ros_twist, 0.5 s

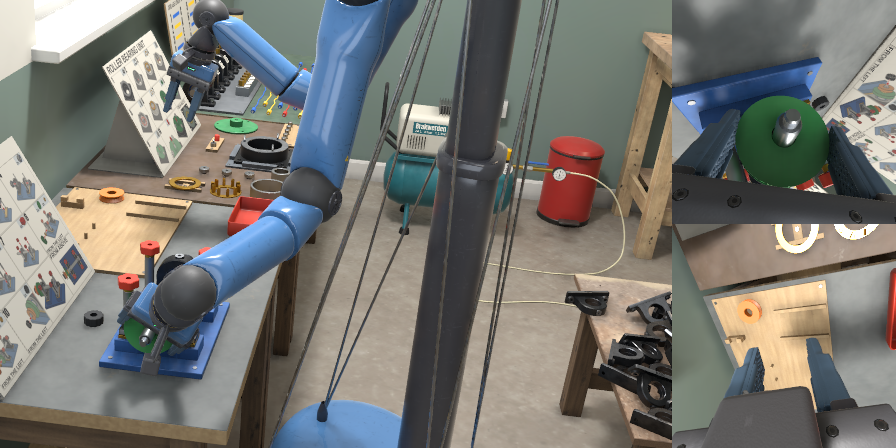R 536 -134 224, 27 5 -96, -95 -14 -28, 44. L 301 502 77, 50 -53 -69, 85 15 50, 83. Base. Camera -223 1614 832, 19 -89 -41, -96 -25 9

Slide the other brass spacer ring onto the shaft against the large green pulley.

right_twist: {linear: {x: 0.000, y: 0.000, z: 0.000}, angular: {x: 0.00, y: 0.00, z: 0.00}}
right_gripper: {position: 0.044}
left_twist: {linear: {x: 0.002, y: -0.001, z: -0.001}, angular: {x: 0.00, y: 0.00, z: 0.00}}
left_gripper: {position: 0.094}
cmd_vel: {linear: {x: 0.000, y: 0.000}, angular: {z: 0.000}}
